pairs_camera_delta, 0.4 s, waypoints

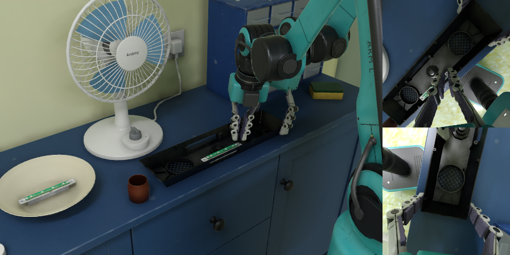R 212 -12 1138, -20 91 37, -61 -41 68, 100. L 120 12 1025, -7 75 66, 100 1 9, 9. Camera 599, 0 -86 -52

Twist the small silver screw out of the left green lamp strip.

R: position x=+0 y=+0 z=+0 rotation rx=-0.1 ry=+0.0 rz=+0.0 grip=-5 | L: position x=+1 y=+15 z=+9 rotation rx=-0.1 ry=+0.0 rz=+0.0 grip=+1
